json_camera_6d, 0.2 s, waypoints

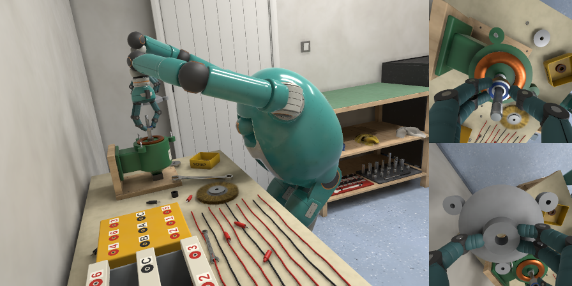R -301 -208 1380, 12 95 30, 97 -4 -24, 38, tips 0 -28 130, 12 28 131, -12 27 131. L -247 -66 1170, 11 96 25, 77 -24 59, 23, tips 0 20 145, 12 -19 146, -12 -21 146. Base. Camera 1282, -12 -95 -29
{"right": {"position": [-0.301, -0.208, 1.380], "rotation": [0.218, -0.322, 0.921, 0.969, -0.040, -0.244], "gripper": 0.038, "thumb": [0.000, -0.028, 0.130], "index": [0.012, 0.028, 0.131], "middle": [-0.012, 0.027, 0.131]}, "left": {"position": [-0.247, -0.066, 1.170], "rotation": [-0.627, -0.130, 0.768, 0.772, -0.242, 0.588], "gripper": 0.023, "thumb": [0.000, 0.020, 0.145], "index": [0.012, -0.019, 0.146], "middle": [-0.012, -0.021, 0.146]}, "base": [0.000, 0.000, 0.000]}

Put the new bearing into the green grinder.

{"right": {"position": [-0.301, -0.208, 1.379], "rotation": [0.218, -0.323, 0.921, 0.969, -0.040, -0.244], "gripper": 0.024, "thumb": [0.000, -0.011, 0.122], "index": [0.012, 0.012, 0.125], "middle": [-0.012, 0.013, 0.125]}, "left": {"position": [-0.248, -0.066, 1.169], "rotation": [-0.293, -0.221, 0.930, 0.951, -0.163, 0.261], "gripper": 0.008, "thumb": [0.000, -0.015, 0.124], "index": [0.012, 0.009, 0.132], "middle": [-0.012, 0.010, 0.132]}, "base": [0.000, 0.000, 0.000]}
